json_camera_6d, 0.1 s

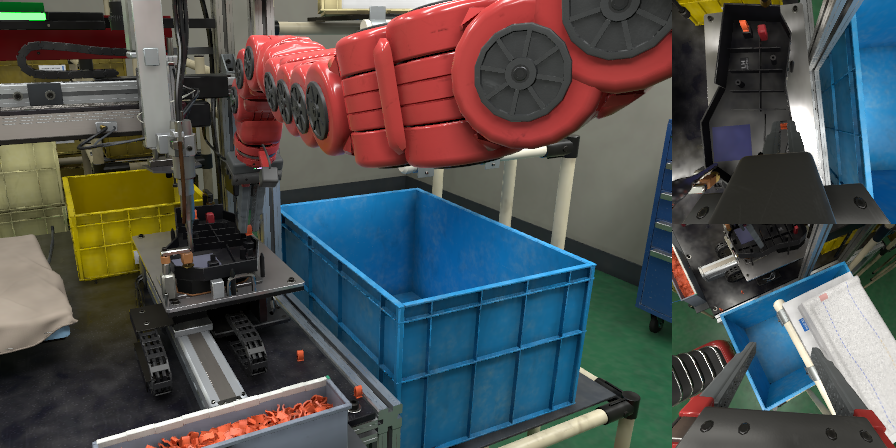R 239 -212 979, -43 83 35, 11 -34 93, 80. L -148 0 983, -17 78 61, 90 -14 42, 9. Camera 1304, 0 -95 -31
{"right": {"position": [0.239, -0.212, 0.979], "rotation": [-0.897, -0.439, -0.052, 0.112, -0.340, 0.934], "gripper": 0.080}, "left": {"position": [-0.148, 0.000, 0.983], "rotation": [-0.411, -0.613, 0.675, 0.896, -0.137, 0.422], "gripper": 0.009}}

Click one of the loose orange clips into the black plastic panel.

{"right": {"position": [0.240, -0.212, 0.980], "rotation": [-0.897, -0.440, -0.052, 0.113, -0.341, 0.933], "gripper": 0.080}, "left": {"position": [-0.149, 0.006, 0.986], "rotation": [-0.413, -0.613, 0.674, 0.895, -0.137, 0.423], "gripper": 0.000}}
